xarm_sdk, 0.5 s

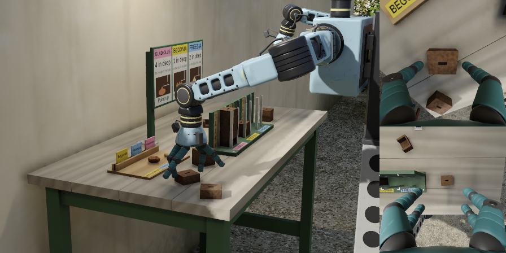R 351 -368 239, 26 0 -97, 0 -100 0, 74, tips 19 -45 131, 19 45 131, -19 45 131, -19 -45 131. L 356 466 34, 0 0 -100, -53 -85 0, 70, tips 18 43 131, 19 -43 131, -19 -92 115, -19 92 115. Base. Camera -214 1718 498, 41 -88 -24, -91 -42 0
right.set_servo_cartesian([351.3, -368.0, 239.3, 179.8, -15.2, 0.1])
right.set_gripper_position(566)
right.move_thumb(18.7, -45.3, 131.0)
right.move_index(18.6, 45.3, 131.2)
right.move_middle(-18.6, 45.5, 130.6)
right.move_ring(-18.6, -45.4, 131.3)
left.set_servo_cartesian([355.8, 465.7, 34.2, 179.7, 0.0, -32.1])
left.set_gripper_position(536)
left.move_thumb(18.3, 43.4, 131.2)
left.move_index(18.6, -43.2, 130.8)
left.move_middle(-18.6, -92.3, 114.9)
left.move_ring(-18.6, 92.0, 115.3)
base.move(0.0, 0.0, 0.0)

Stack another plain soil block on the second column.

right.set_servo_cartesian([351.1, -367.9, 239.4, 179.8, -15.2, 0.1])
right.move_thumb(18.7, -45.5, 131.0)
right.move_index(18.6, 45.3, 131.1)
right.move_middle(-18.6, 45.6, 130.6)
right.move_ring(-18.6, -45.3, 131.4)
left.set_servo_cartesian([357.0, 464.9, 22.6, 179.8, -0.1, -32.1])
left.set_gripper_position(532)
left.move_thumb(18.3, 43.2, 131.2)
left.move_index(18.6, -43.4, 130.8)
left.move_middle(-18.6, -91.7, 114.5)
left.move_ring(-18.6, 91.3, 115.7)
base.move(0.0, -0.1, 0.0)
